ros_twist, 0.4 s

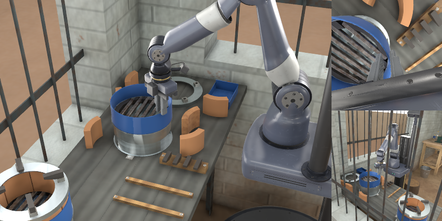R 458 94 180, 1 -1 -100, -87 49 -1, 16. Base. Camera -24 1280 1073, 30 -76 -57, -93 -35 -2

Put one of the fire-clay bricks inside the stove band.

twist: {linear: {x: -0.074, y: -0.216, z: 0.031}, angular: {x: 0.01, y: 0.01, z: 0.35}}
gripper: {position: 0.051}
cmd_vel: {linear: {x: 0.000, y: 0.000}, angular: {z: 0.000}}
